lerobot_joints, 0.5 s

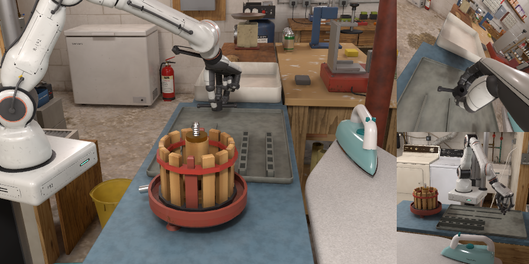R joints -38 24 93 29 48 -84, 499 490 89, 1 2 -100, 12 99 2, 29, tips 21 39 176, 34 91 178, 8 86 177, -14 58 82, -30 59 74. Torso joints 510. Base. Camera 941 -816 538, -34 86 -38, 93 36 -2
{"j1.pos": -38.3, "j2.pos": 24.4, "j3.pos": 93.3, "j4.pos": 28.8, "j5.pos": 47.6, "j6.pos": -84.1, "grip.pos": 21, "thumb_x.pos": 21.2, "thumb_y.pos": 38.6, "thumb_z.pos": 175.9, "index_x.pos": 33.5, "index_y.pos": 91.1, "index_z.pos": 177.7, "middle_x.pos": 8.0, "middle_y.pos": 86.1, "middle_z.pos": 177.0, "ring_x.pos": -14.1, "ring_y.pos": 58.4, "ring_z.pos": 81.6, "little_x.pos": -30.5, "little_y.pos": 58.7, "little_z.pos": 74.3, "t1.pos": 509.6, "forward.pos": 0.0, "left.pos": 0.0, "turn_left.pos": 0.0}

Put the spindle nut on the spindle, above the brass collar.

{"j1.pos": -26.7, "j2.pos": 17.1, "j3.pos": 97.5, "j4.pos": 25.2, "j5.pos": 59.8, "j6.pos": -95.8, "grip.pos": 10, "thumb_x.pos": 23.1, "thumb_y.pos": 61.4, "thumb_z.pos": 170.0, "index_x.pos": 31.9, "index_y.pos": 77.9, "index_z.pos": 174.5, "middle_x.pos": 8.0, "middle_y.pos": 75.3, "middle_z.pos": 173.1, "ring_x.pos": -14.6, "ring_y.pos": 60.9, "ring_z.pos": 79.8, "little_x.pos": -30.6, "little_y.pos": 59.1, "little_z.pos": 72.3, "t1.pos": 509.7, "forward.pos": -0.1, "left.pos": 0.0, "turn_left.pos": 0.0}
